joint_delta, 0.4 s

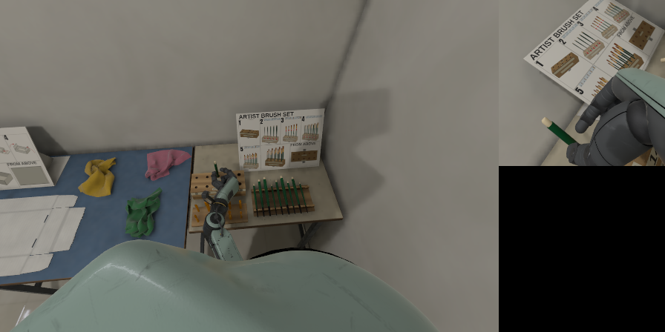R joints -67 -5 91 -70 -36 159, 399 482 900, 31 91 -28, 94 -34 -6, 7, tips 19 38 148, 21 75 150, 8 52 86, -13 49 78. Torso joints 707. Base. Head 40 54. Camera 86 47 1677, 45 37 -81, 64 -77 0

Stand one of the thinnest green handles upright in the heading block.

R531489644788391173494t500505499i500495499m500500501r500499500 B500500500 E499500
